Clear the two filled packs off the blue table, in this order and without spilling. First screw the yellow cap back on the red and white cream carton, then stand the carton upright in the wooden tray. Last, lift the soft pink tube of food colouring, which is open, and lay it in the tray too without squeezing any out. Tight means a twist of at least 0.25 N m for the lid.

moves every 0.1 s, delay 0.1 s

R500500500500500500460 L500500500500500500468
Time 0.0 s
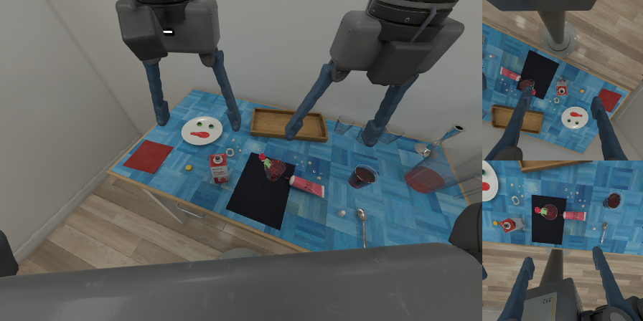C554 R540556301500600500599500489124e619520303 L481554309500600500401500511124e400509303

R497502501500500500460 L497501501500498499500
R491505504500501500460 L491502502500495497500
R481511508500502500500 L481504504500489493500
R470516512500503500460 L471505505499483489500
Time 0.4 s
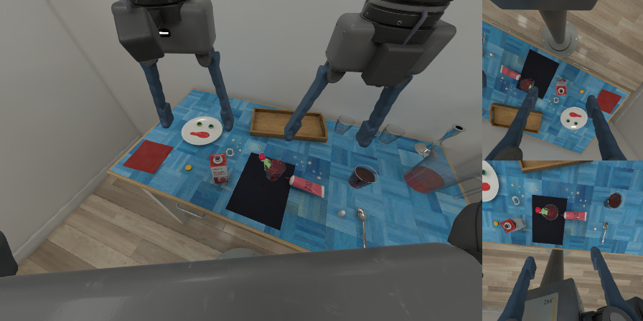C554 R539557302500600500599500489106e618520304 L479554309502600500400502507093e398510303

R459523517500504500460 L460508507498477485500
R449528522500505500471 L450509509497471481500
R442533524500506500500 L442511511495467478500
R437535525500507501500 L437512512493464476500
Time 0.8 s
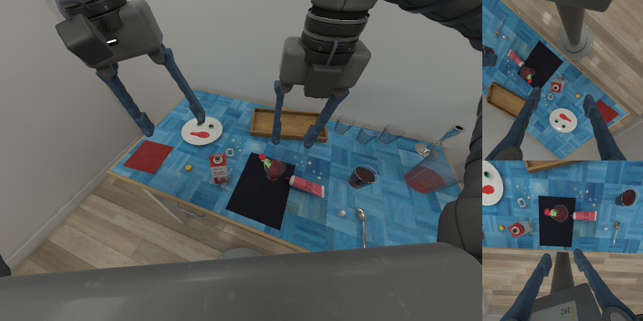C554 R524565308501600499599499484048e606522314 L465557312521598501404520479092e380522295

R436536526501507501500 L436512513490464475500
R436536527501507501500e441521527 L436512512487465475500
R436536527501507501500e441522522 L436512512485466475500
R435536527501507501500e441523518 L436512512483468475500
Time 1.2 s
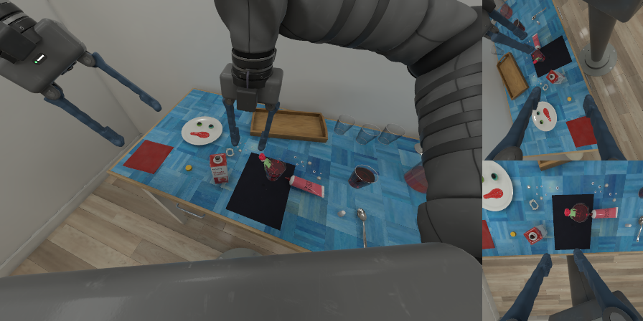C554 R500579318501600499597499475048e581529327 L441561317551586504437541434092e353544263

R436536527501507501500e441521513 L441515512481469475500
R436536527501506501500e441521509 L449521511479471474500
R436536528501506501500e441521505 L461530509477473474500
R436537527501507501500e441522502 L474539507475475474500
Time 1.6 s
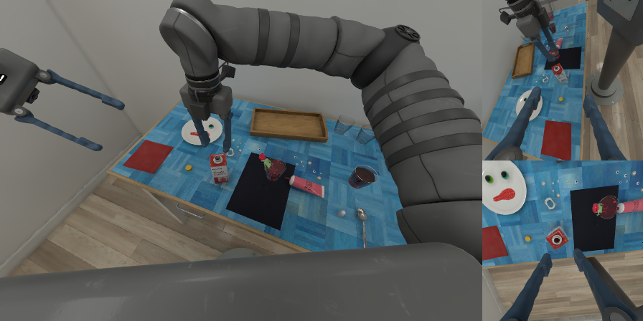C554 R480590326501600499595499468048e565534330 L424567320571570507473537411092e349549245

R439540526501507501500e443524498 L486548505475478475500
R443543524501506501500e446527495 L497556503477481477500
R451548522502505501500e453531494 L504557502482485482500
R457553519502504501500 L506552501486489487500
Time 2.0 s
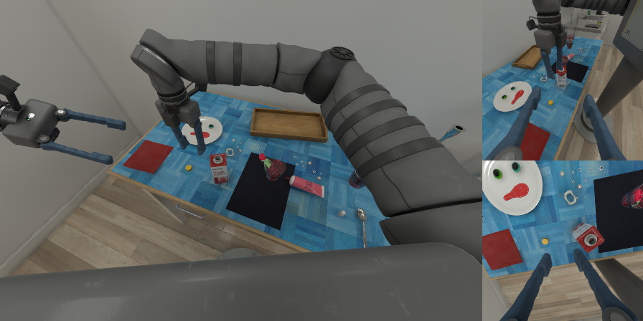C554 R459604335501600498592498461048e544542330 L419583322587549510504512401092e348551234

R467554515 L506541501491493492500
R476552511501502501500 L504531501495497495500
R484542508 L503519500498499498500
R490532505
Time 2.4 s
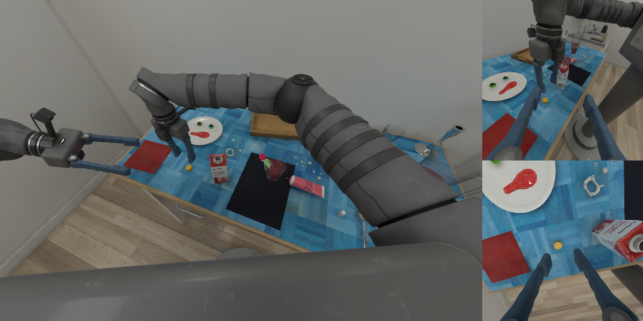C554 R447619342501600499591498458048e530550329 L420594324591540512513500401092e347550236

R494520503
hold
L500500500
hold
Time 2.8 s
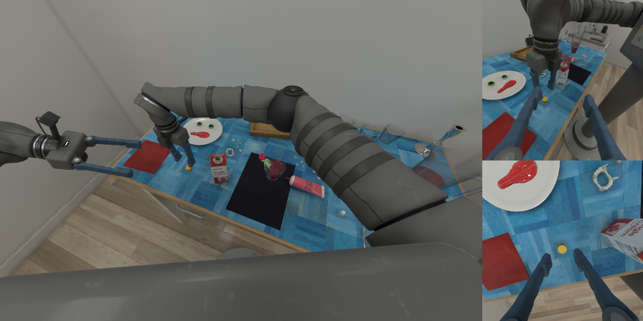C554 R446629341501600500590499457048e528558326 L421599322591541512513500401092e348553234

hold
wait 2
R500505501
R500511501
R501519501
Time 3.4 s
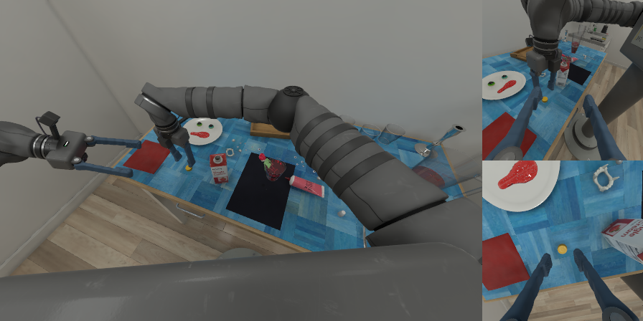C554 R446630341500600500590500457048e528559326 L421599322591541512513500401092e348553234

R500523501
R501526500e501520498
R500525501
R500520500
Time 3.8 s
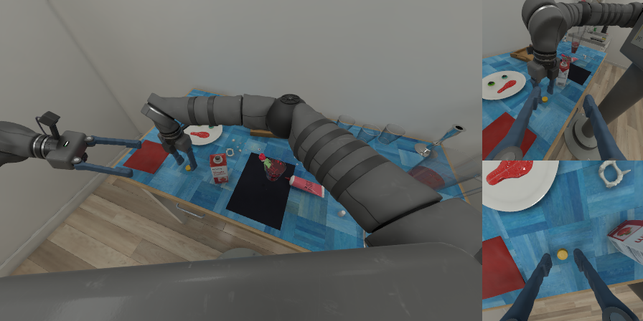C554 R446639341500600500590499457048e528565325 L421599322591541512513500401092e348553234

R500512501
R500506500
hold
hold
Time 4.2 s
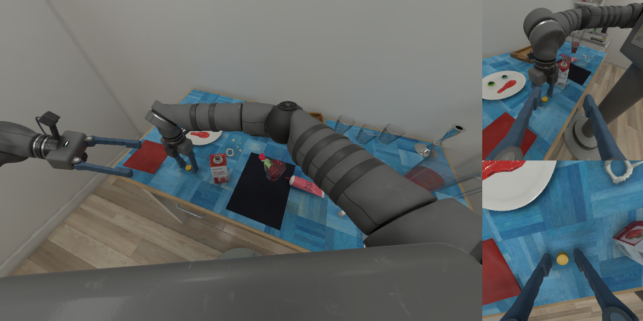C554 R446642341500600500590500457048e527567324 L421599322591541512513500401092e348553234

hold
R500500499500500501460
R500500500500500501460
R500500500500500500460
hold
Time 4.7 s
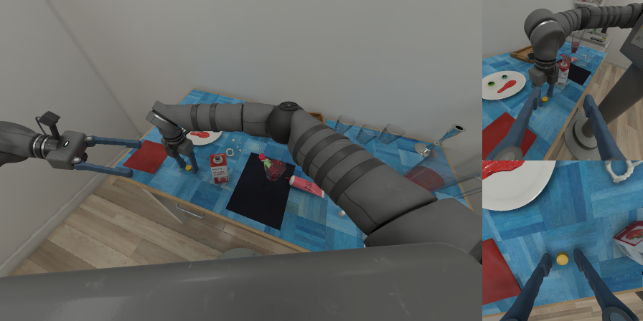C554 R446642341500600500590500457041e528567325 L421599322591541512513500401092e348553234

R500500500500500500460
hold
R500499500
R500493500500499500500
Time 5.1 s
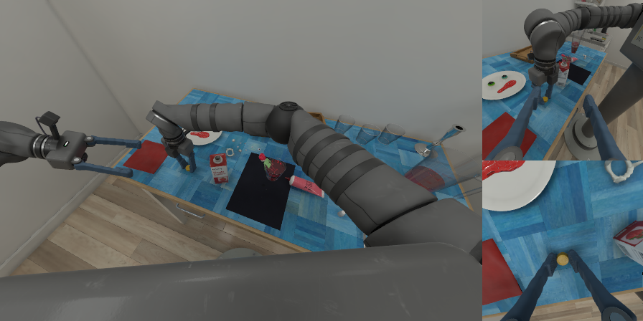C554 R446642341500600500590500457025e528567325 L421599322591541512513500401092e348553234

R500485500500497500500 L501501500
R501472500500494500500 L505502501
R502461499500492500500 L511505502
R502447499500489499500 L521509503
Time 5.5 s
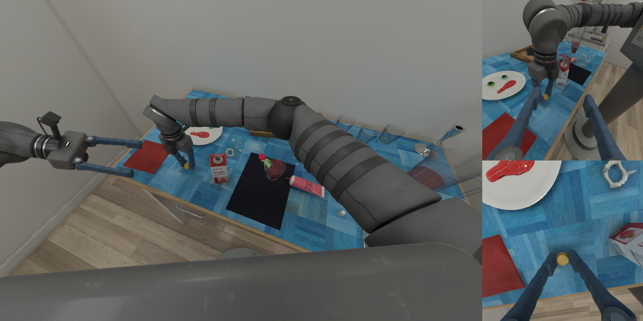C554 R447634341499600500593501463025e529562326 L423599322591541512513500401092e348554235

R504437498500487499500 L531514504
R508434497499486499500e509458504 L542518506
R516439495499485500500 L549521507
R527450492499485500500 L554524508
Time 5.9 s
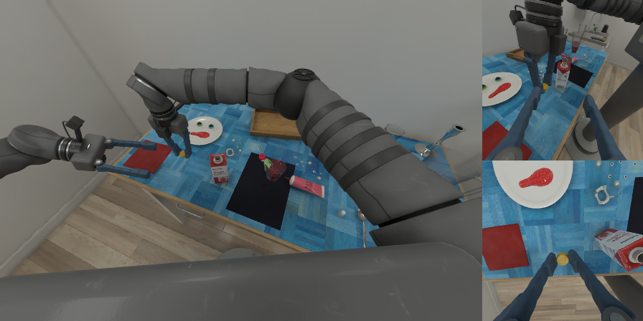C554 R448615340500600500597500476025e531550327 L433604324591541511513500401092e348556239

R538462489500485500500 L556525508
R550477485499485499500 L558525508
R558488483499486499500 L558524508e510519538
R557497482499487499500 L557525508e513519540
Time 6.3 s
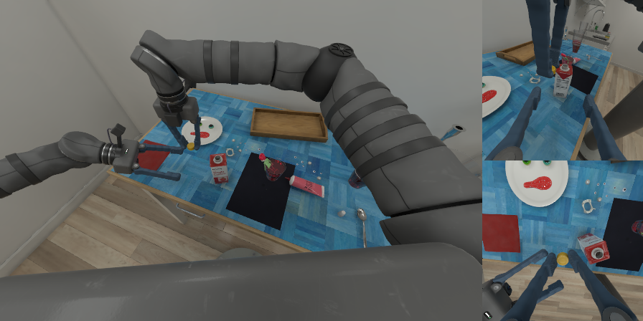C554 R462602336499600501600501494025e543541330 L453613327591541511512500401092e350562250

R551500484499489499500 L556524508
R539502488499492499500 L554524507
R528502492499495499500e525503500 L550522507
R515502495499497499500 L542519505
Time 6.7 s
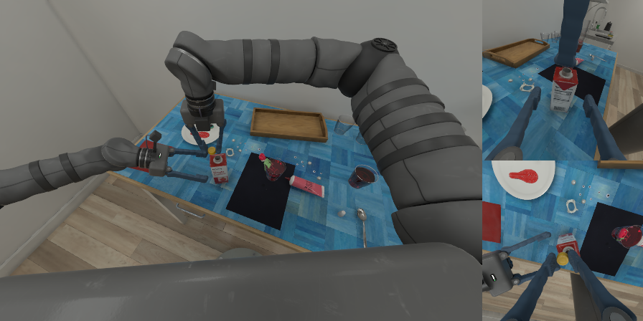C554 R478602331499600501600501507025e561539331 L472621329591540511512500401092e355569264

L533515505
L522510503
L514506502
L507503501
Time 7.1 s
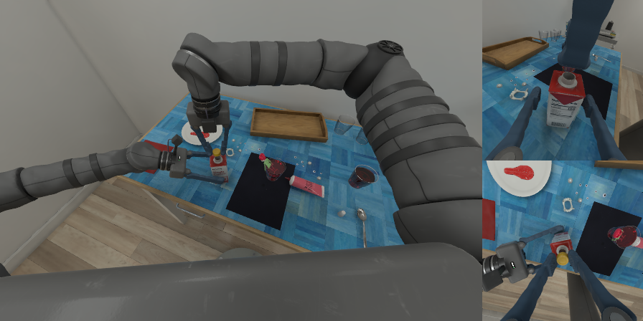C554 R481602330500600500600500508025e564540331 L484626331591540511513500401092e361575274

R500500500 L503501500500500500461
hold
L500500500
hold
hold
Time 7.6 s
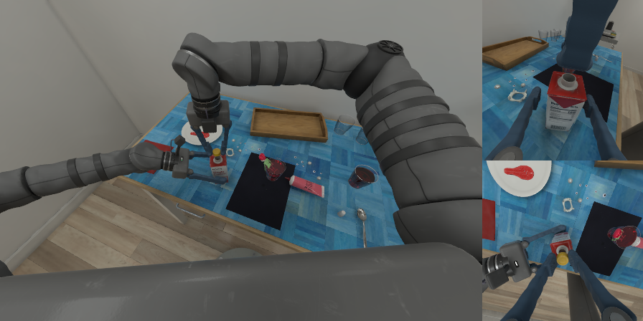C554 R481602330500600500600500508025e564540331 L485626331591541511513500401092e362575275

hold
hold
hold
hold
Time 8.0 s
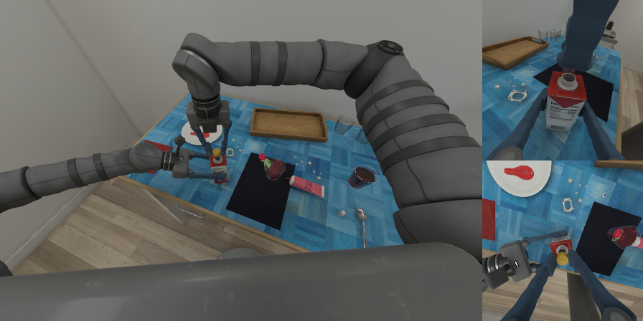C554 R481602330500600500600500508025e564540331 L485626331591541511513500401055e362575275

hold
R500504500
R500508500
R500513500
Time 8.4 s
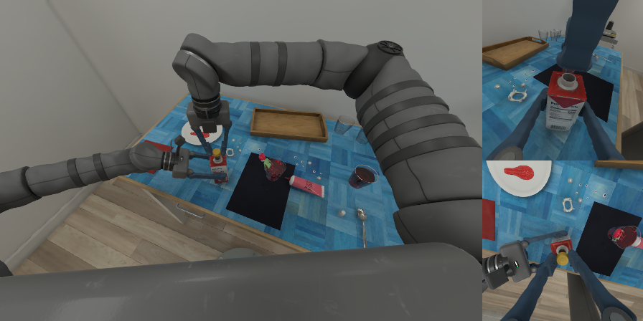C554 R481603330500600500600500508025e564541331 L485626331591541511513500401055e362575275

R500516501
R500516501
R499514500
R499510500
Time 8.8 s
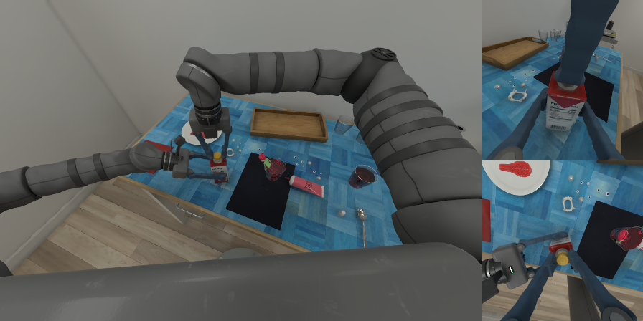C554 R481608331500600500600500508025e564543331 L485626331591541511513500401055e362575275

R500507500500502500500
R500504500500513500500
R500502500500528500500
R500502500500545500500e500516501
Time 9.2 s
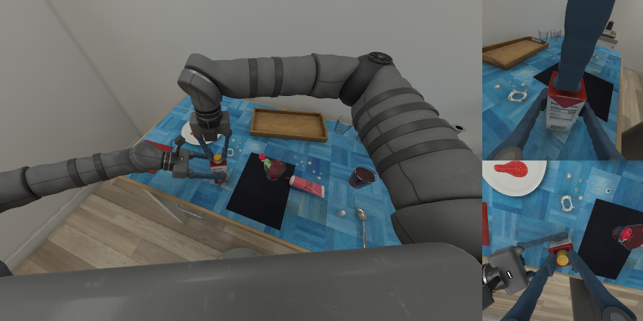C554 R481610331500600500600500501025e564545332 L485627331591541511513500401055e362575275

R500502500500558500500e500521501
R500502500500565501500e500523500
R500502500500568501500e499523500
R500502500500568500500e498523500
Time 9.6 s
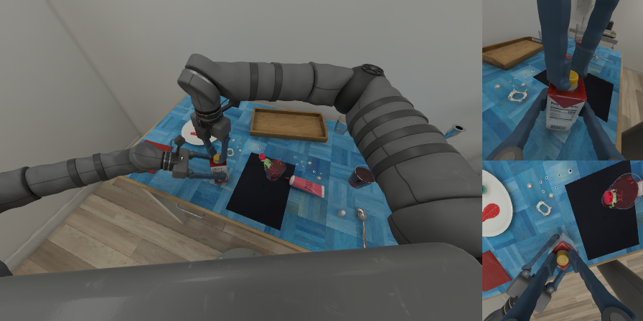C554 R481610330500600500572500431025e564552332 L485627331591540511513500401055e362575275

R500502500500568500500e497524499
R499502500501568500500e497524499
R499502500501568500500e496524498
R499502500500568500500e497516499
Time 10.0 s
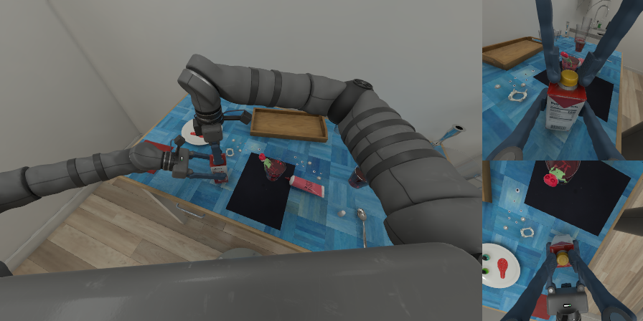C554 R481610330500600500510500401025e563558332 L485627331591541511513500401055e362575275

R500502501500568500500e499509499
R500502501500568500500e500504500
R500502501501568500500e500503500
R499502501501569500500e500501500
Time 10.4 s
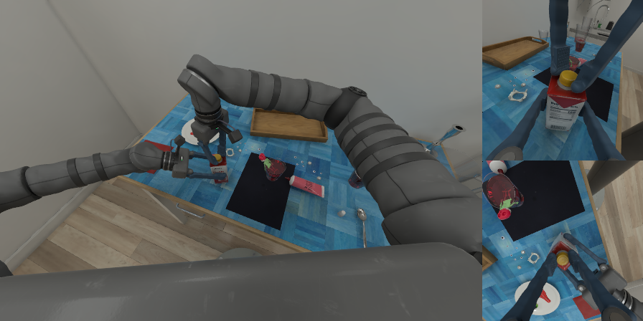C554 R481610330500600499435500424025e563562331 L485626331591541511513500401055e362575275

R499502501501569500500e500500500
R500502502500568500500e500501500
R500502502500568500500e500501500
R500502502500568500500e500501500
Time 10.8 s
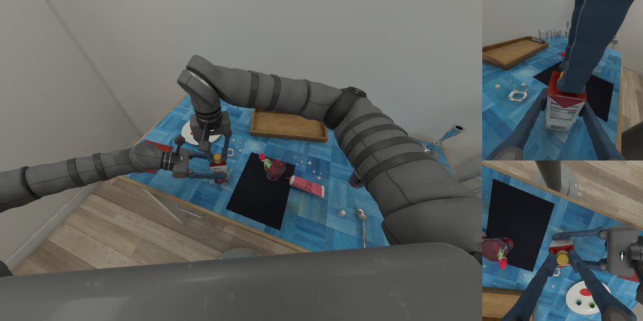C554 R481610330500600500400500504025e563562331 L485626331591541511513500401055e362575275

R500502502500569500500e500500500
R500502502500568500500e500501500
R501502502500568500500e500501500
R501502501500568500500e500501500
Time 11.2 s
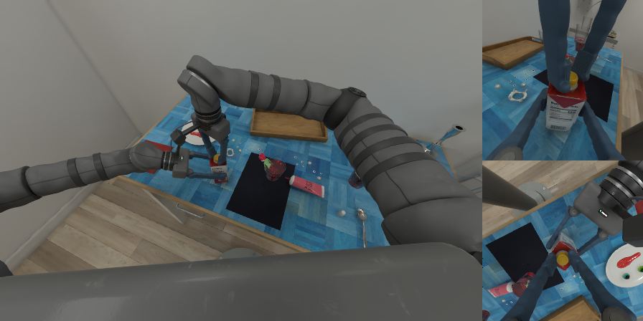C554 R480610330500600500427500568025e563562331 L485626331591541511513500401055e362575275

R501502501500567499500e500500500
R501502501500556499500e500500500
R501502501500543499500e499502500
R501502501500526500500
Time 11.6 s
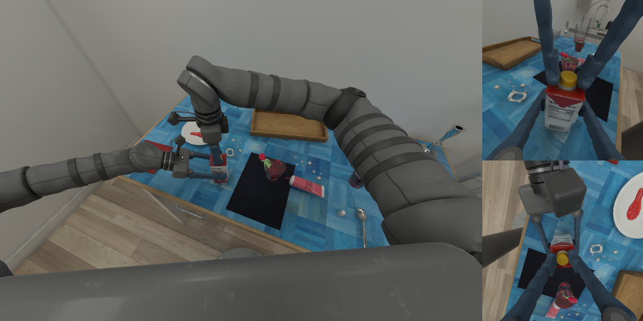C554 R481610330500600500491500600025e562562331 L485626331591540511512500401056e362575275

hold
hold
hold
hold
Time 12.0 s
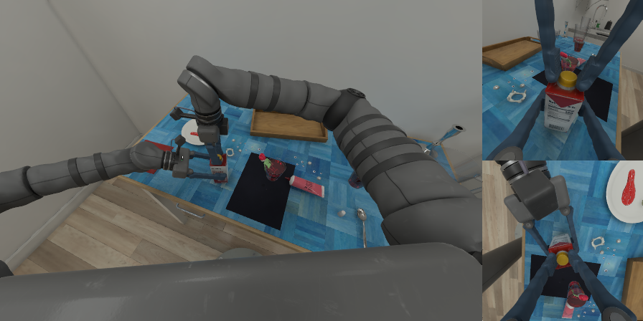C554 R481610330500600500506500600025e562563331 L485626331591540510511500401056e362575275

R501502500500502500521 L499500500500498500493
hold
hold
L499500500500499500504
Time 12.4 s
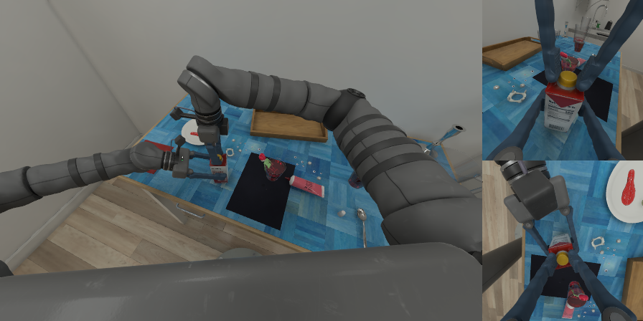C554 R481610330500600500506500600030e562563331 L485626331591540511512500401056e362576275

hold
L500500500
R500497500
R500493500
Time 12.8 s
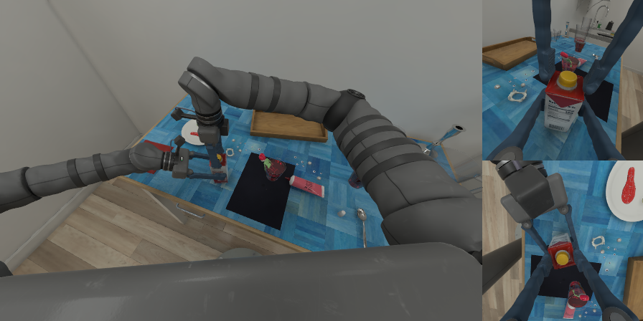C554 R481611330500600500507500600047e563564331 L485626331591540511512500401056e362575275

R503486500
R508480499
R519473498 L500498500
R530469497 L500493500
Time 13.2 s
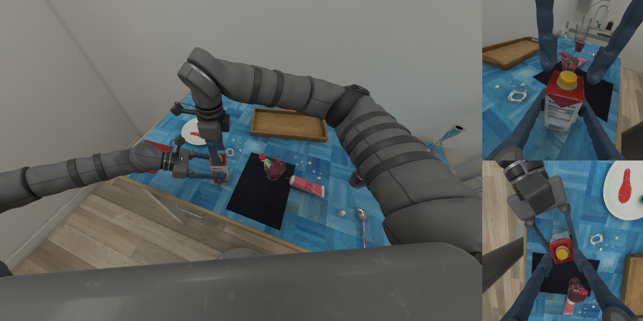C554 R482606330500600500507500600047e563561331 L485626331591540511512500401055e362575275

R538469495 L500485500
R542471494 L500476500
R538477494 L500469500
R530483496 L500466500
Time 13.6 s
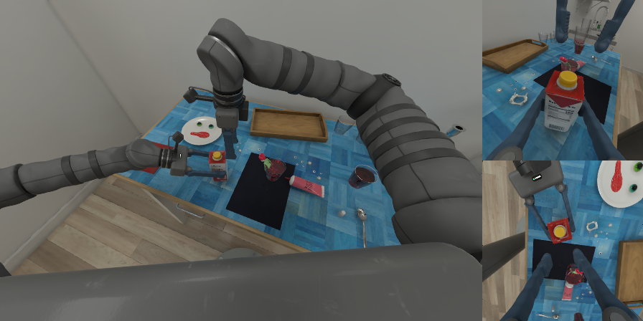C554 R495596329499600501507499600047e574554331 L485621331591541511513500401055e361573275

R519490498499500499500 L500468500e496480501
R510495499 L500475500
L500484500
hold
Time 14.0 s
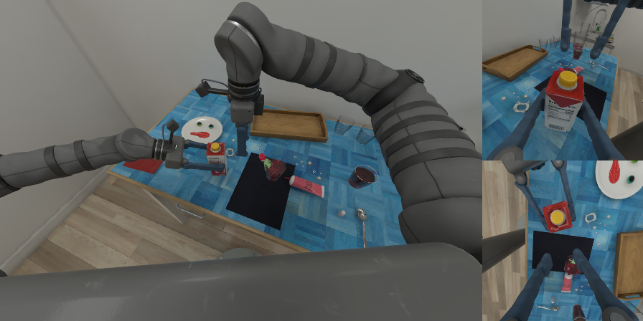C554 R502592328500600500507500600047e582551329 L485611331591541511512500401055e360567275

hold
L500499500
hold
hold
